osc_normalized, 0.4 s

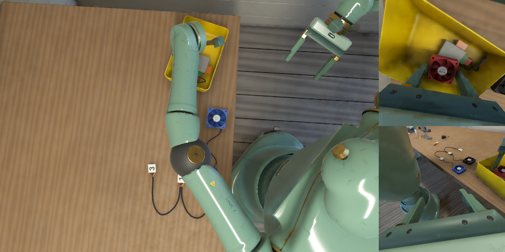R 314 -241 130, -4 85 -53, 99 9 8, 85. L 596 -76 45, 6 -5 -100, -59 81 -7, 70. Camera 402 140 1041, 6 -6 -100, -77 -63 -1

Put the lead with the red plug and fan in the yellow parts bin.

[0.000, 0.000, 0.000, 0.000, 0.000, 0.000, -0.55, -0.011, 0.006, 0.177, -0.010, -0.008, 0.000, -0.27]
